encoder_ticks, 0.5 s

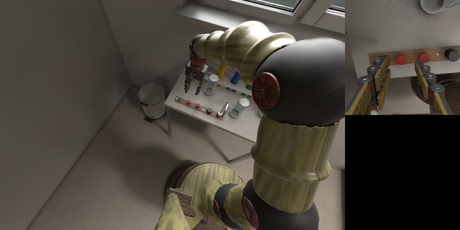R joints -28 6 26 95 -1 52 39, 506 249 850, 1 -1 -100, -18 -98 1, 44. Torso joints 31. Base. Camera 33 213 1500, 41 13 -90, 31 -95 0
1731,2121,2349,3127,2038,2639,2488,44,31,0,0,2048

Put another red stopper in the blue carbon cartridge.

1718,2144,2390,3148,2044,2556,2498,44,31,0,0,2048
